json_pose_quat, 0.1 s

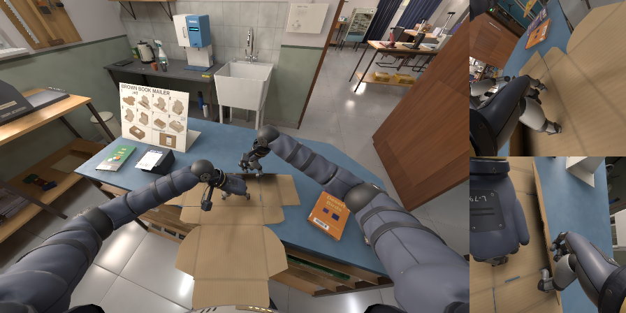R 536 -76 56, -23 -26 -94, 65 68 -35, 28, tips 15 17 107, 16 76 106, 6 43 74, -10 40 66, -21 39 60. L 450 -7 16, 15 -1 -99, 0 100 -1, 56, tips 14 3 124, 15 -93 126, 6 -43 69, -10 -41 61, -21 -40 56. Base. Head 0 46. Camera 128 0 589, 70 0 -72, 0 -100 0
{"right": {"position": [0.536, -0.076, 0.056], "rotation": [0.061, -0.364, -0.915, 0.165], "gripper": 0.028, "thumb": [0.015, 0.017, 0.107], "index": [0.016, 0.076, 0.106], "middle": [0.006, 0.043, 0.074], "ring": [-0.010, 0.040, 0.066], "little": [-0.021, 0.039, 0.060]}, "left": {"position": [0.450, -0.007, 0.016], "rotation": [0.076, -0.001, 0.997, -0.005], "gripper": 0.056, "thumb": [0.014, 0.003, 0.124], "index": [0.015, -0.093, 0.126], "middle": [0.006, -0.043, 0.069], "ring": [-0.010, -0.041, 0.061], "little": [-0.021, -0.040, 0.056]}, "base": [0.000, 0.000, 0.000], "head": [-0.001, 0.800]}

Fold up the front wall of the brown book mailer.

{"right": {"position": [0.518, -0.078, 0.041], "rotation": [0.067, -0.338, -0.921, 0.185], "gripper": 0.026, "index": [0.017, 0.072, 0.106], "middle": [0.006, 0.044, 0.075], "ring": [-0.011, 0.040, 0.066]}, "left": {"position": [0.451, -0.004, 0.002], "rotation": [0.072, -0.002, 0.997, -0.002], "gripper": 0.041, "thumb": [0.016, -0.006, 0.125], "index": [0.016, -0.087, 0.127], "middle": [0.006, -0.043, 0.066], "ring": [-0.010, -0.041, 0.059], "little": [-0.020, -0.041, 0.054]}}
